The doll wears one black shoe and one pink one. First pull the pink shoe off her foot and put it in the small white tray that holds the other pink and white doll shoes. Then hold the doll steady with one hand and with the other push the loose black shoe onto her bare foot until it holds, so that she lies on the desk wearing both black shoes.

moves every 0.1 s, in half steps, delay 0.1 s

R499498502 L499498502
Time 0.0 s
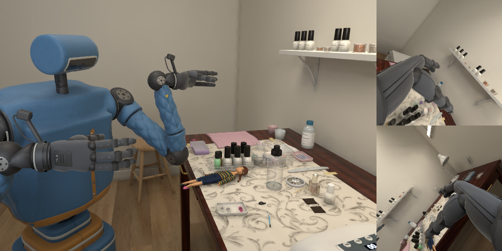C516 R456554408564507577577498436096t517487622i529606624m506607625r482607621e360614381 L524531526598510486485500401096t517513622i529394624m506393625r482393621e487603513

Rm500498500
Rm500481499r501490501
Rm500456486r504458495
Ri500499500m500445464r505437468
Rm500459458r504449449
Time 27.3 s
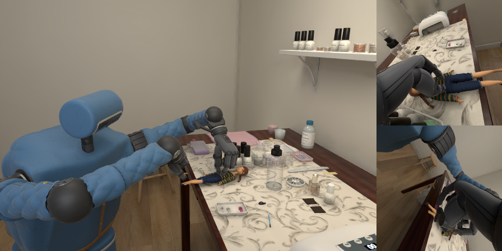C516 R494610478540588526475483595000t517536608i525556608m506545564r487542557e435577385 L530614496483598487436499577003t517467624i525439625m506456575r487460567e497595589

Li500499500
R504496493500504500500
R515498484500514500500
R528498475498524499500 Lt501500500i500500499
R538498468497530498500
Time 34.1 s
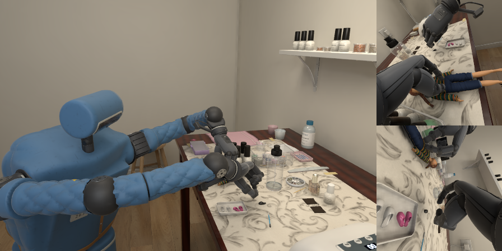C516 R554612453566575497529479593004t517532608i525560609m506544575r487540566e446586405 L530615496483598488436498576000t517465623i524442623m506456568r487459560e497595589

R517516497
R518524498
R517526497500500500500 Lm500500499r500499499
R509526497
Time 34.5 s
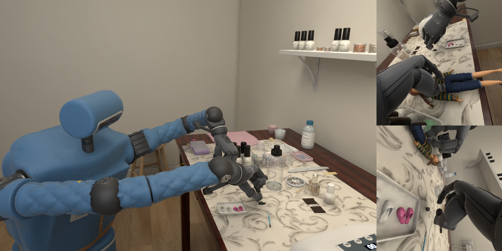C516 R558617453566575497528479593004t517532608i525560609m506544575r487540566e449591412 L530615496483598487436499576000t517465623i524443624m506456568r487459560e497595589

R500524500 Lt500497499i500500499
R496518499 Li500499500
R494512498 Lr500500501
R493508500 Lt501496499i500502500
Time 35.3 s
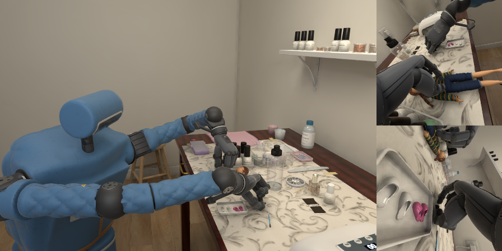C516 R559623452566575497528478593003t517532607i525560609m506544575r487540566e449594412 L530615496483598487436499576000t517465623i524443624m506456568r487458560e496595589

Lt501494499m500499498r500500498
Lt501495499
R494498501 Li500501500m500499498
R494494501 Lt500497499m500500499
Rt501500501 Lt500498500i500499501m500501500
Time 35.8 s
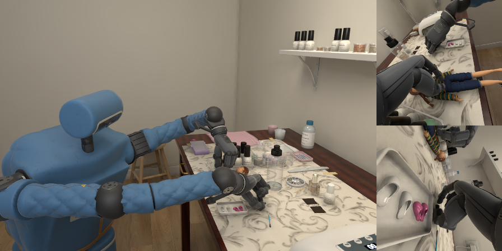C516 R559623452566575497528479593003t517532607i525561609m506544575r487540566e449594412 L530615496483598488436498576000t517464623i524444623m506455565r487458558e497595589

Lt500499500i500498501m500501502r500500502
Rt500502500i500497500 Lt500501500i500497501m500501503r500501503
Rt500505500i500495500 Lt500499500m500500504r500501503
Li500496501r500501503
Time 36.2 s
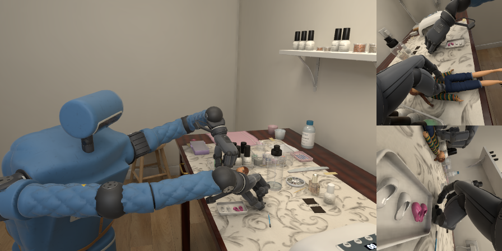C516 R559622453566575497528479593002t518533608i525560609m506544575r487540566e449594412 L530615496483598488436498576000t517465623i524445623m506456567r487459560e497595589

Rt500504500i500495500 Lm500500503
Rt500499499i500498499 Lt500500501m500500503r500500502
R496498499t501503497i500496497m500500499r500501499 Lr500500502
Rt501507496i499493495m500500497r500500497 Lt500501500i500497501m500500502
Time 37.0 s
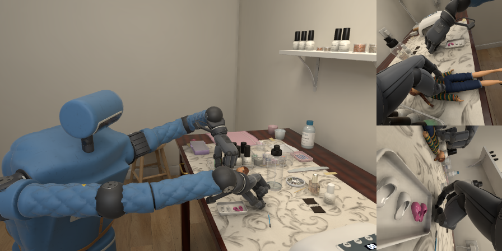C516 R559622453566575497528479593000t517535607i525556609m506544571r487540563e449594413 L530615496483598488436498576000t517466623i524443623m506456573r487459565e497595589

R496490499m500500497r500500497 Lr500500501
R496480499500498500500
R493464500499494502500m500500497r500501497
R487454498499492504500e501472534
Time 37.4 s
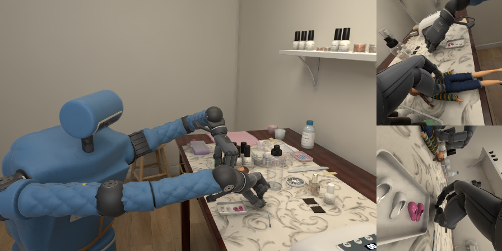C516 R559620453565576498527479594000t517535608i525556609m506544568r487540559e449592416 L530615496483598488436498576000t517466623i524443623m506456574r487459566e497595589

R486466500499494502500m500500497e501478517
Rm500501498r500501499e500494507
hold
Lt500499500
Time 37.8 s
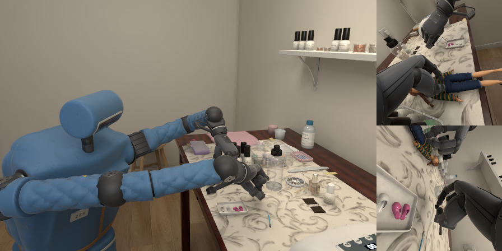C516 R558614453565576500524480595000t517535608i525556609m506544564r487542557e449588417 L530615496483598488436499576000t517466623i524443623m506456574r487459566e497595589

R494498498
Lr500500499
R483488501501496503500
R456474502501488506500
R431468500501484506500
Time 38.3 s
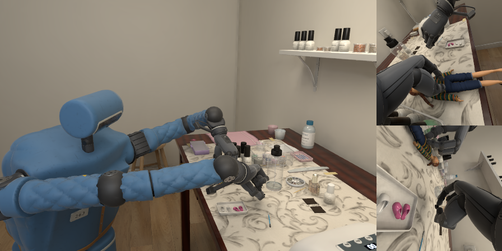C516 R556613453563577502522480595000t517535608i525556609m506545564r487542557e448586412 L530615496483598487436499576000t517466623i524443623m506456574r487459565e497595589

R413476498500482507500
R405484502500480507500 Lr500500501
R403488506499480509500
R404492511499480509500
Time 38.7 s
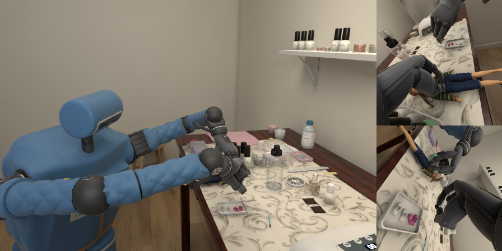C516 R540609453560580509511481597000t517535608i525556609m506545564r487542557e442581395 L530615496483598488436499576000t516466623i524443623m506456574r487459565e497595589

R406492522499478509500
R409494533499478509500
R414496547499480509500
R420496555499480509500
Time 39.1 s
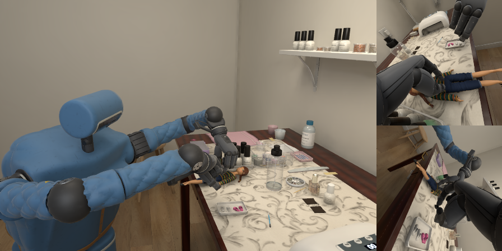C516 R517608459552584517495482598000t517535608i525556609m506545564r487542557e434576384 L530615496483598488436499576000t516466623i524443623m506456574r487459566e497595589

R424498560499478509500
R428498558499480509500
R437500552500482507500
R448502542500484507500
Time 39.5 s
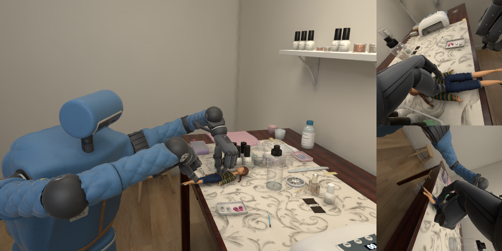C516 R501608472544587524482483597000t517535608i525556609m506545564r487542557e434574385 L530615496483598488436499576000t516465623i524443623m506456574r487459566e497595589

R462506528499488504500
R476508515501494503500
R489504505
R496500499
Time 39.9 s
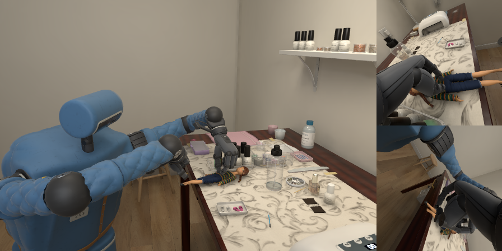C516 R494610478539588527475482595000t517535608i525556609m506545564r487542557e434574386 L530615496483598488436499576000t516466623i524443623m506456574r487459566e497595589

hold
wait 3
R500498500
hold
hold
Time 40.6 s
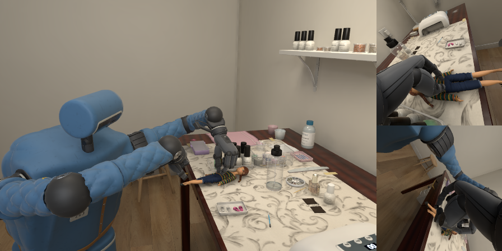C516 R494610478539588527476482595000t517535608i525556609m506545564r487542557e434574386 L530615496483598487436499576000t517465623i524443623m506456574r487459566e497595589

R498502499498502499500
R492514497500512493500
R485526497500524486500
R485532497501530484500
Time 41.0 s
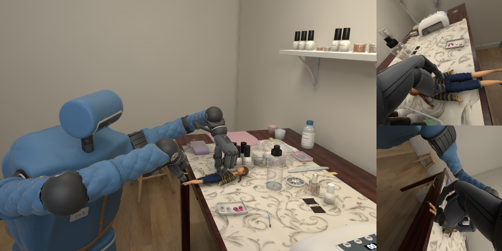C516 R493613477546586522484484597000t517535608i525556609m506545564r487542557e431570384 L530615496483598488436498576000t516466623i524443623m506456574r487459566e497595589

R490532501501528484500 L497504501
R494524501502520489500
R497514501502512494500
R503506502 L497506501
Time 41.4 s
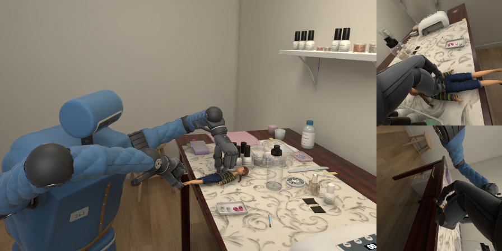C516 R493619477555582515498483599000t517535608i525556609m506545564r487542557e426558387 L530615496483598487436499577000t517465623i524443624m506456574r487459566e497595589

R508500505
R508500503
hold
L497504501
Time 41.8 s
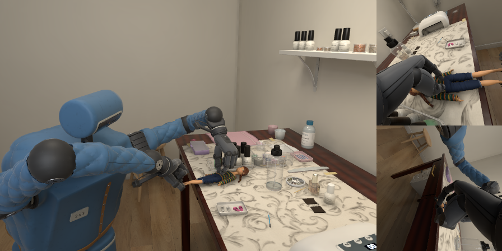C516 R494620478556581515499483599000t517535608i525556609m506545564r487542557e426556389 L530615496483598487436499577000t517465623i524443624m506456574r487459566e496595589

hold
R499496502
R502492504501500498500
R506490506501502498500
R506490506
R505492503
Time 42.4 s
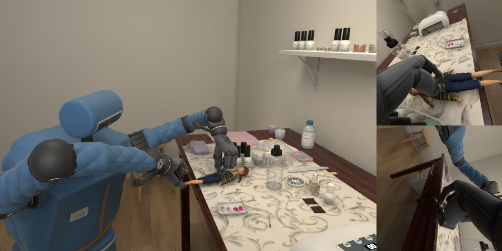C516 R495618479557581514499483599000t517535608i525556609m506545564r487542557e427556391 L530615496483598487436499577000t517465623i524442624m506456574r487459566e496595589

R505496503
R505500503
R503502502501500498500
R502506501502500497500
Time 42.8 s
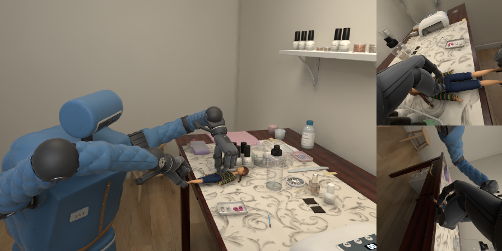C516 R497618479557581515499483599000t517535608i525556609m506545564r487542557e428557391 L530615496483598487436499577000t517465623i524442624m506456574r487459566e496595589

R499506502503500495500t503510495m500500499r500501500
R499504502
R503502502499500497500
R505500503
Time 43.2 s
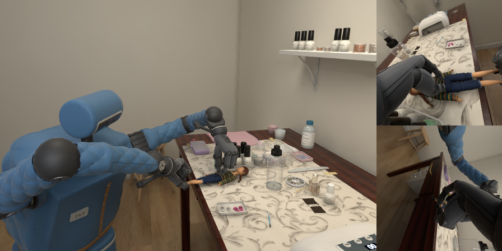C516 R498620480559579516499481598000t518535608i525556609m506545563r486543557e428557392 L530615496483598487436499577000t516465623i524442624m506456574r487459566e496595589

R503498502
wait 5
Rt501505498i500496498
Rt501500500i500499500
Rt500499500i500501500
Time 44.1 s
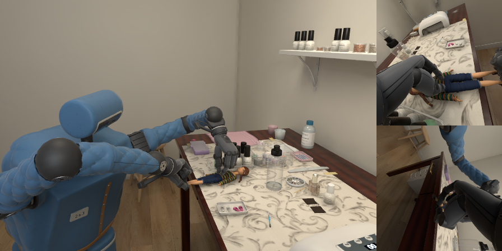C516 R498620480559579516499482598000t518535608i525556609m506545563r486543557e429557392 L530615496483598487436499576000t516465623i525442624m506456574r487459566e496595589

R500496500t500498500i500502500
Rt499497500i500503500
Ri500504500m500499504r500499503
Rm500498507r500498506
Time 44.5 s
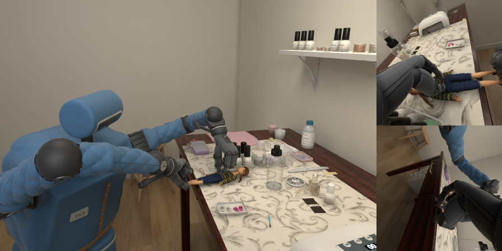C516 R499620480559579516499482598002t518533608i525558609m506545563r486543557e429557392 L530615496483598487436499576000t516465623i525442624m506456574r487459566e496595589

Rm500499509r500497507
R497494501r500499506 L497502501t500501500i500498501
R497486501m500501504r500500504 L496494499t500503500i500496501m500500501
R496474499501496498500m500501503 L496478499t500506500i500495501r500500501
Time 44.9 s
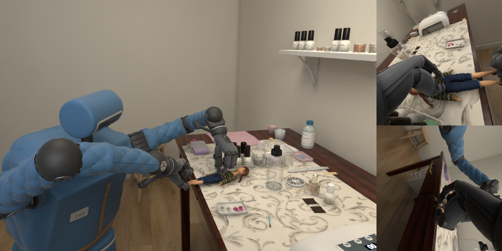C516 R499619480559579516499482598003t518532608i525560609m506543573r487540565e429557392 L530614496483598488436498576000t516465623i525442624m506456574r487459566e497595589

R494460498498492496500 L497458501i500495500m500500501
R491446496496486495500t500495500i501506500m500500501 L497440498i500497500
R486432496493480493500t500492501i501509500 L494426498
R484424492493478493500 L486420500
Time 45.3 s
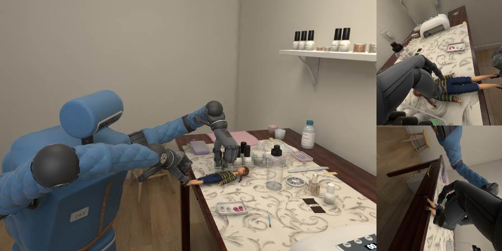C516 R498610480560578519490484598008t518529608i525563609m506544575r487541566e428562386 L530605496483598488436498576008t516471623i525436625m506456575r487459567e499591586

R481422492493478493500t500496499r500500501 L470420502
R483434493494480494500t500498499 L463434502
R489452495496486495500 L468456501
R492472497498492496500 L480476501
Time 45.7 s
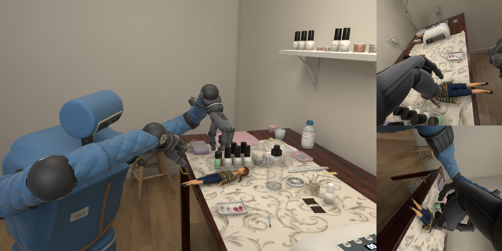C516 R494595478561576525474490596016t518524607i526569609m506544575r487541567e428564384 L524590496483598488436498576008t516471623i525436625m506456575r487459567e501587583

R496488499
hold
hold
R497498501
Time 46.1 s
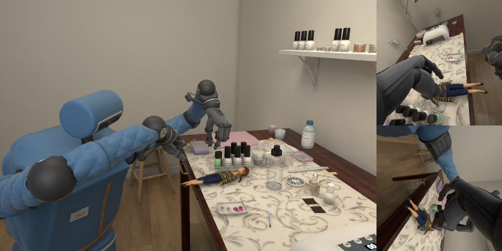C516 R494592478561575525472491595017t517523608i526569609m506544575r487541567e428564384 L522588496483598488436498576008t516471623i525436625m506456575r487459567e501586583

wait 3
R494498501
hold
R498496499
hold
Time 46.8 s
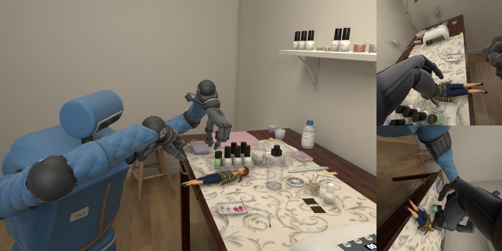C516 R494592479561575525472491595017t517523608i526569609m506544575r487541567e428563384 L522588496483598488436498576008t516471623i525436625m506456575r487459567e501586583

hold
hold
hold
hold
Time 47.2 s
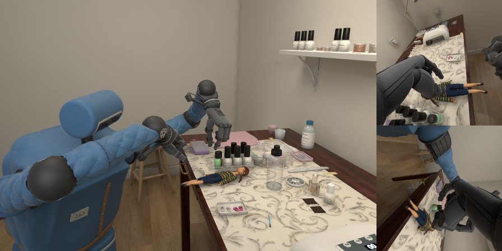C516 R494592478561575525472491595017t517523608i526569609m506544575r487541567e428564384 L522588496483598488436498576008t516471623i525436625m506456575r487459567e501586583

hold
hold
hold
hold
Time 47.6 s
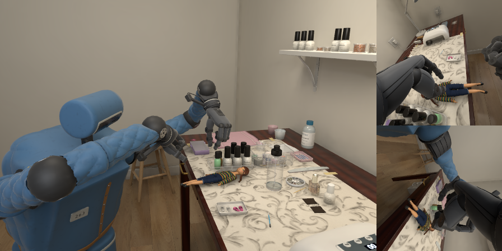C516 R494592478561575525472491595017t517523608i526569609m506544575r487541567e428564384 L522588496483598488436498576008t516471623i525436625m506456575r487459567e501586583

done
